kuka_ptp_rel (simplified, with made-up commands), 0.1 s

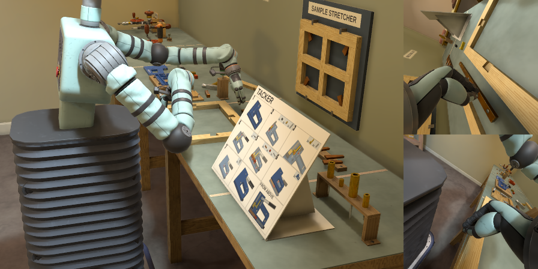R joints 44 24 -48 120 94 -97 27, 292 41 61, -26 2 -97, 5 100 0, 0, tips 12 35 104, 18 42 105, 4 41 105. L joints 67 34 -39 57 111 -81 -55, 642 129 61, 26 -2 -97, 5 100 0, 0, tips 11 -35 103, 18 -41 105, 3 -41 105. Torso joints 210. Base. Camera -65 -1666 693, 27 89 -37, 96 -29 0

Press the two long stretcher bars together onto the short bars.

L: PTP_REL {A1 -0.01, A2 0.02, A3 0.03, A4 -0.04, A5 0.03, A6 -0.03, A7 -0.06}
L: GRIP(0.2)
